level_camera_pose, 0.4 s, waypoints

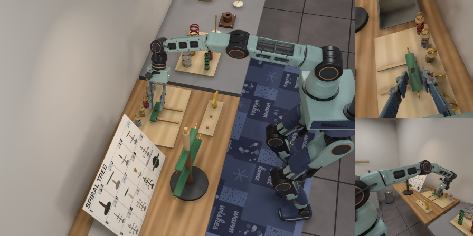R -178 1582 1268, -12 88 -45, -97 0 26, 35. Base. Camera 2435, -4 80 60, 100 5 0
R456895567488588455403500526035 B500500500

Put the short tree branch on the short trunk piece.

R455899567487588455403499526035
